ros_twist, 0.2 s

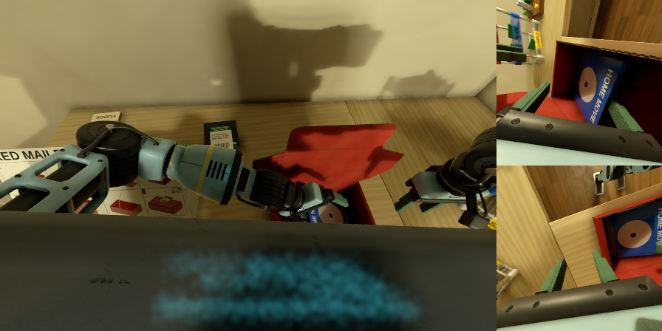R 313 -383 956, 1 -1 -100, 0 100 -1, 50. L 326 -192 892, 7 -77 -63, -4 63 -78, 105. Base. Head 2 56. Camera 101 3 1419, 56 2 -83, 4 -100 0

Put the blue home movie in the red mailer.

right_twist: {linear: {x: 0.000, y: 0.000, z: 0.000}, angular: {x: 0.00, y: 0.00, z: 0.00}}
right_gripper: {position: 0.050}
left_twist: {linear: {x: -0.001, y: 0.018, z: 0.001}, angular: {x: 0.21, y: 0.05, z: 0.04}}
left_gripper: {position: 0.102}
cmd_vel: {linear: {x: 0.000, y: 0.000}, angular: {z: 0.00}}
head: {pan: 0.00, tilt: 0.00}
